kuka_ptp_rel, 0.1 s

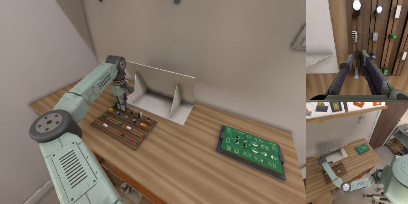R joints -52 95 83 71 88 98 101, 823 175 53, 0 0 -100, -86 51 0, 22. Torso joints 618. Base. Camera 242 1 539, 78 1 -62, 1 -100 0

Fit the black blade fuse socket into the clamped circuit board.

PTP_REL {A1 0.09, A2 -0.37, A3 0.33, A4 -0.11, A5 0.25, A6 -0.42, A7 0.08}
